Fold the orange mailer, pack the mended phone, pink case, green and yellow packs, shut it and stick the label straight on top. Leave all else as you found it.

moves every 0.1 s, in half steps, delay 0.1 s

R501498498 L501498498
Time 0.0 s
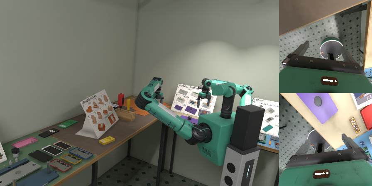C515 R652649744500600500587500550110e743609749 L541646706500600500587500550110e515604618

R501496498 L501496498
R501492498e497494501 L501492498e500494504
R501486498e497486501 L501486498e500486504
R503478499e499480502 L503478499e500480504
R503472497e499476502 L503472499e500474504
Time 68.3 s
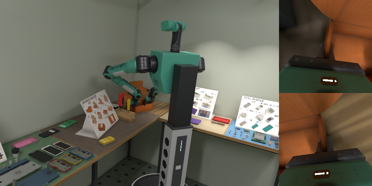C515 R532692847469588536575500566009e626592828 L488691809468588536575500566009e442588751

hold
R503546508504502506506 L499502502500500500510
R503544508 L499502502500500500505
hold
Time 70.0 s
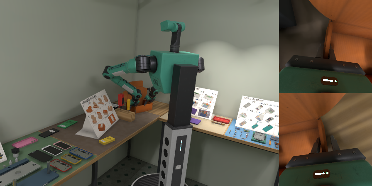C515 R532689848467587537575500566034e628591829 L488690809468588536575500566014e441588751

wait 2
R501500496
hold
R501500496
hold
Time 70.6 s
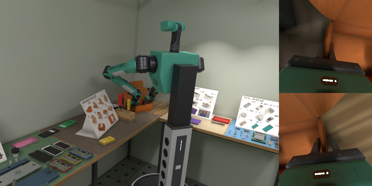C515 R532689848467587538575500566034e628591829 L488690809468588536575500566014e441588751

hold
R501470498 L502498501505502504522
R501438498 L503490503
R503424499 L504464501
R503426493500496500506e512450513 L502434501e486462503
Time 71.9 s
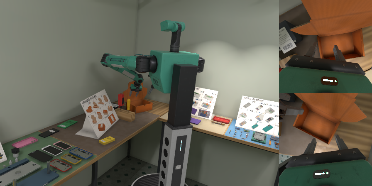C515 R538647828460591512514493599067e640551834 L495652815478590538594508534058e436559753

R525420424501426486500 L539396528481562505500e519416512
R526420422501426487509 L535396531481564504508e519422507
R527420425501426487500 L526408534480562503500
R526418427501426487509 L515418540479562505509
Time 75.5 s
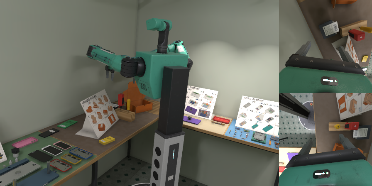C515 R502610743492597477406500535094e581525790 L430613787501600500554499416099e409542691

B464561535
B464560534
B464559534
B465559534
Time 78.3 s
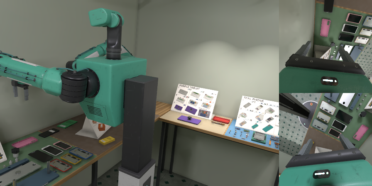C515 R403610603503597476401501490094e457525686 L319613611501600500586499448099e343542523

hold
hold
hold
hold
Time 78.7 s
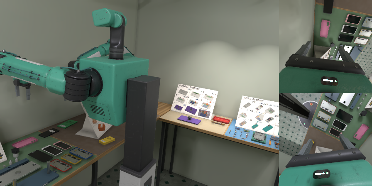C515 R404610604502597476400500490094e456525685 L320613612500600500586500448099e343542523

hold
hold
hold
R472536523504508500500 L501538498
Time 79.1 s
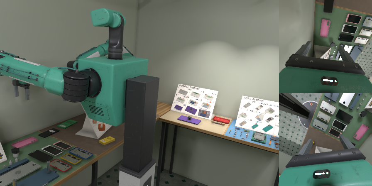C515 R404610604503597476400500490094e456525685 L320613612501600500586500448099e343542523

R441572548507516498500 L501578498
R430586559507518498500e469544497 L498598499e503554520
R432584559509518499500e467540491 L497592501e503550520
R436584559509520499500e462546487 L502590501e505554519
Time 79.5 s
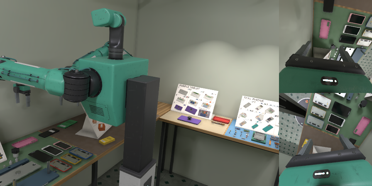C515 R392625615502598480400502501094e450534685 L319630612501600500586499448099e343552525

R437584557509520499500e462548487 L504588500e507556522
R434584558508520501500e461552485 L503590497e508558523
R433584558508520501500e460556480 L503592499e513562527
R434584558511518500500e459558478 L502590501e516562525
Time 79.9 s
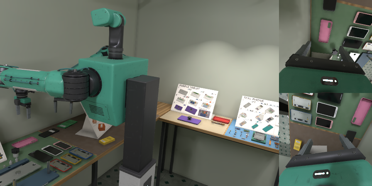C515 R378644628500599485401503516094e442545682 L319650612501600500586499448099e344564529

R434584558511518500500e457562473 L500588500e519562529
R434582558508520501500 L502590501501502503500
R434582558508520501500 L502590501
R434584558508520501500e455572455 L502588501
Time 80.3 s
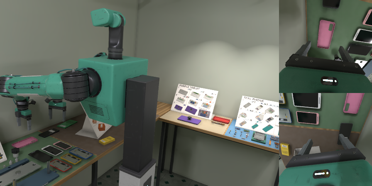C515 R365660640500600491404503528094e436555678 L319668613500600500585500448099e347574533

R433584556509518499500 L502582501
R433582558511518500500 L503550499
R439578553510518502500
R464544531506512502500
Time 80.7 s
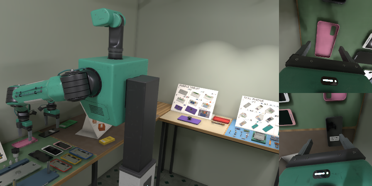C515 R349682655501600498410501543094e425577663 L319685613500600500585500448099e353586537

R490514509 L503496497
hold
hold
hold
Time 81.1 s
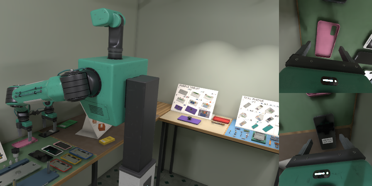C515 R346686658500600500411500546094e424579661 L319685613500600500585500448099e353586537

hold
R501496496 L501496496
R502494494 L502496494
hold
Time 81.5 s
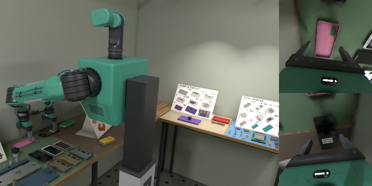C515 R346685657500600500411500546094e424579662 L319685613500600500585500448099e353586537

L503496497
R503498499
hold
R500508500 L503508499
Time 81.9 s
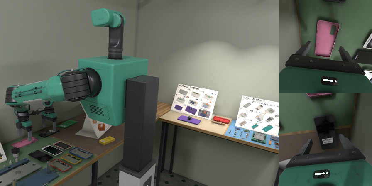C515 R346685657500600500411500546094e424579662 L319685613500600500585500448099e353586537

R494526504 L504528501
R492538503 L503538503
R497536501 L500536500
R503526499500500500467 L501524498500500500468
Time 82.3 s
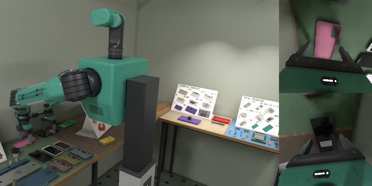C515 R344692658500600500411500546094e423584658 L319691614500600500585500448099e356590540

hold
hold
hold
hold
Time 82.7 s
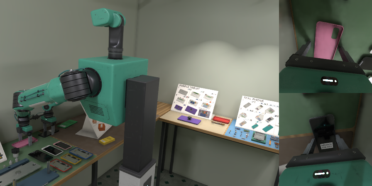C515 R344694658500600500411500546070e423588655 L319694614500600500585500448099e358593542

hold
hold
hold
R506476496e496480505 L508474495e487478495
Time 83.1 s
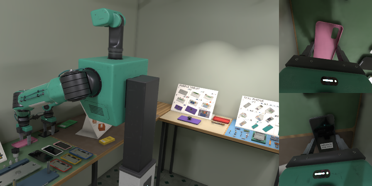C515 R344694658500600500411500546070e423588655 L319694614500600500585500448074e358593542

R513434494 L517432489500498500492
R525398490502498501500 L531398482
R546388481e526402561 L552390471500496500500
R557384475500496500500e531400557 L566388463500494500500
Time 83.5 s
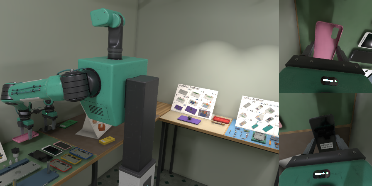C515 R348680656500600501411499545070e425575664 L323679611500600500586500449074e350582534

R559386476e535410548 L568390462499494497500e468416445
R559390476499496497500e540418541 L568392464499494497500e477420455
R556388477e539416532 L565390465499492497500
R556388477499496497500e544424530 L567392466498492499500
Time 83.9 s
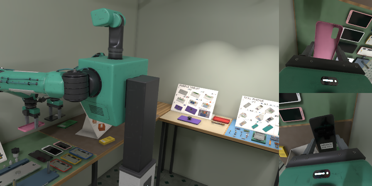C515 R361653650499600500410499543070e436548677 L339652603499600501589501454074e340557518

R559388476501496498500e544424524 L568390464498494499500
R560390474500496500500e546428520 L568390464499494497500
R557390475e547432516 L565392465499494497500
R556390477501498498500 L565392465498494499500
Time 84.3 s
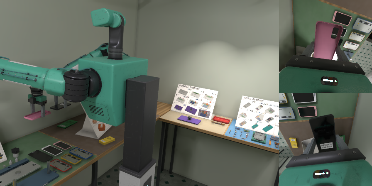C515 R372632646499600500409499541070e445535682 L352632596500600500591500458074e339545511

R556390477501496498500 L565392465498494499500
R544414481 L551416473500496500500
R521458489e514480501 L527460487
Re499494497 L506490496499498497500
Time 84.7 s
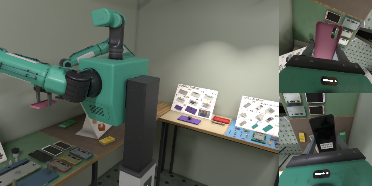C515 R383613641500600500408500539070e456522684 L364612590499600500592501461074e340532503

R498498499
L500500500500500500500
B499497499
B495486494
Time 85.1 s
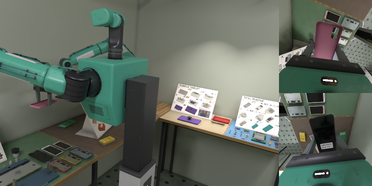C515 R382613642500600500408500539070e457522685 L363613590500600500592500461074e341533504

B490472488
B486460484
B483452480
L508496507 B481447478
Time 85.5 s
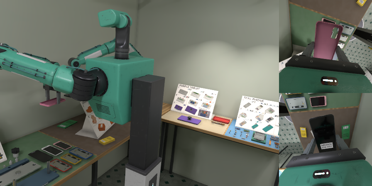C515 R401613657500600500410500543070e478522697 L379612607500600500590500457074e352532522

R501498498 B481448478
B483455481
B487465485
B492478491
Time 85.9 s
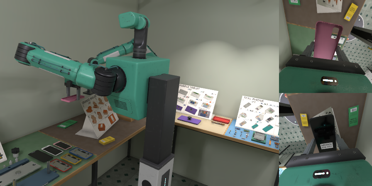C515 R425613676500600500413500548070e502522710 L401612627499600499588500452074e368533542

B498492496
B502495497
B505489495
B508480493
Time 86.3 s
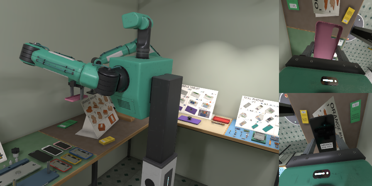C515 R426613678500600501413500549070e505522712 L402612629500600500587500451074e370533545

B511473490
B514466487
B516460484
B518454482
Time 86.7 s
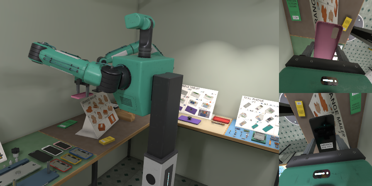C515 R437613699500600500415500553070e517522729 L411612651500600500585500447074e374533569

B520449481
B522446479
B523441476
B524437475
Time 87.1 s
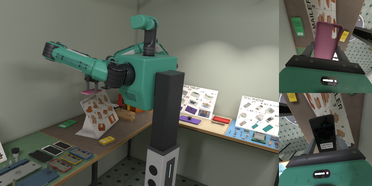C515 R452613727500600501419500558070e535522753 L423612682500600500581500442074e382533603

B525435475
B526434475
B525435475
B525436475
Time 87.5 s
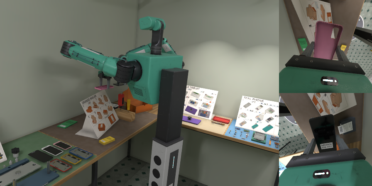C515 R472613758500600500423500564070e552522774 L439612715500600500577500436074e391533633

B524437475
B523440476
B522443478
B521448480
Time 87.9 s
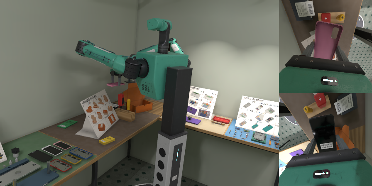C515 R497613792500600500428500570070e582522804 L461612751500600500572500430074e408532678

B519452482
B516458484
B513466486
B511472488
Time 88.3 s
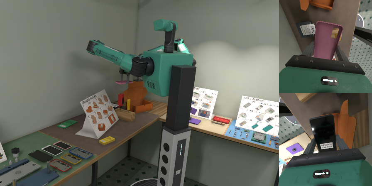C515 R515613812500600500432500573070e600522820 L476612773500600500568500427074e419532703

B509479492
B506486495
hold
hold
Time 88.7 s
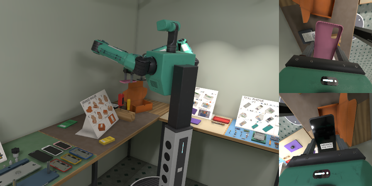C515 R521613819500600500433500575070e606522825 L482612781500600500567500426074e424533711

hold
hold
hold
hold
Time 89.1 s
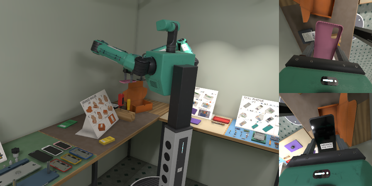C515 R520613818500600500433500575070e606522825 L481612780500600500567500426074e424533711

R495550507
R487600512e460556515
R483622515e454566514
R483618517e458578514
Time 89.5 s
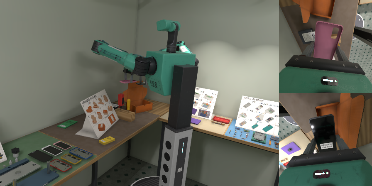C515 R519627820500600500433500575070e602528827 L482612780500600500567500426074e424533712

R485620516e473600515
R488620515499502502500e469602509
R492622510e465588501
R496620505e463582496 Le501502503
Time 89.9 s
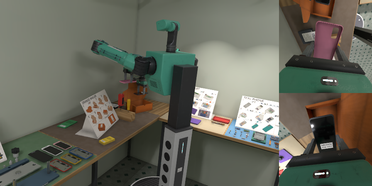C515 R515658825500600499434501575070e592551830 L481612780500600500567500426074e424532711

R497616501e472594494
R498608499e487602490
R501604496e482588486
R503594497
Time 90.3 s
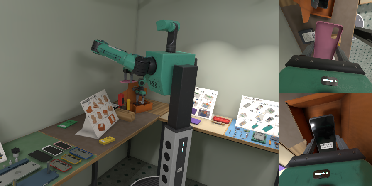C515 R515683825501600499434501575070e588570828 L481612780500600500567500426074e424532711

R501566498
R501538498502500501510
R501516498
hold
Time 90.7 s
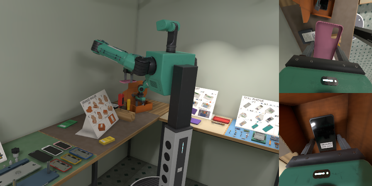C515 R515693825500600500434500575080e586578826 L481612780500600500567500426074e424532712

hold
R501492498
R501458498
R503422499e512450513 L504504501
R503404499 L522534526
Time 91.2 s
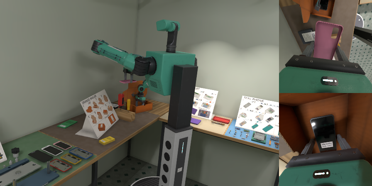C515 R515690825500600500434500575080e587575827 L481612780500600500567500426074e424532712

R508404497 L542570553
R531404497500504500500e542438514 L551588567
R560406493498506499500e568432513 L550588569e553560579
R583404489498508499500e592434512 L552586565e559558574
